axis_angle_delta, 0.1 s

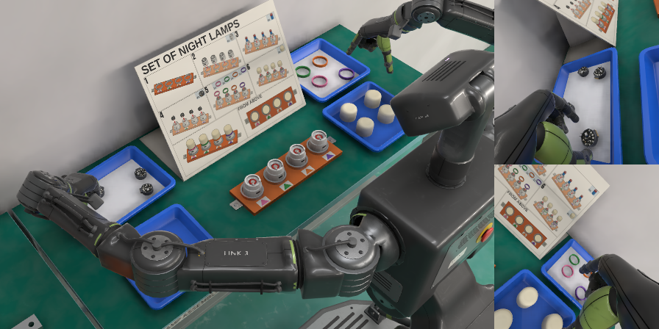R 433 -308 171, -1 0 -100, 98 18 -1, 72, tips 15 -12 123, 15 106 124, 6 43 74, -10 40 66, -21 39 60. L 576 441 48, 0 -2 -100, -58 82 -1, 27, tips 15 -17 124, 15 -76 125, 7 -43 73, -10 -40 65, -21 -39 59. Base. Camera -256 712 1106, 50 -44 -75, -66 -75 0

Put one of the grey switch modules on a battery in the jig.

right position: 0.0 0.0 0.0; gripper: 7.2; thumb: 0.0 0.0 0.0; index: 0.0 0.0 0.0; middle: 0.0 0.0 0.0; ring: 0.0 0.0 0.0; little: 0.0 -0.1 0.0
left position: 0.0 0.0 -1.3; rotation: 0.90 0.31 -0.31 0.4; gripper: 2.3; thumb: 0.0 -0.2 0.0; index: 0.0 0.3 0.0; middle: -0.1 0.0 0.1; ring: 0.0 0.0 0.2; little: 0.0 0.0 0.0
base: 0.0 0.0 0.0
